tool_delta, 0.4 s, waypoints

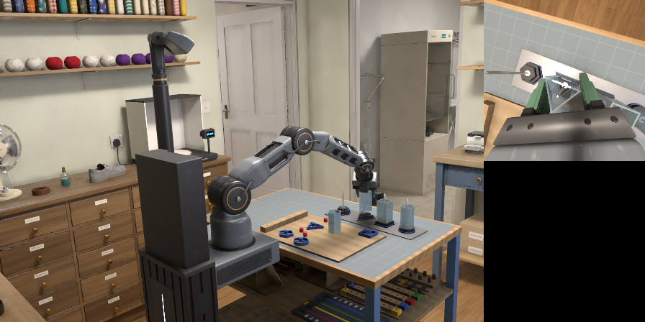R 487 576 1846, 21 82 53, 93 0 -36, 49. Base. Camera 695, -1 22 98, 100 6 0

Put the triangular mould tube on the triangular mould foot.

R497500503500500500494 B500500500
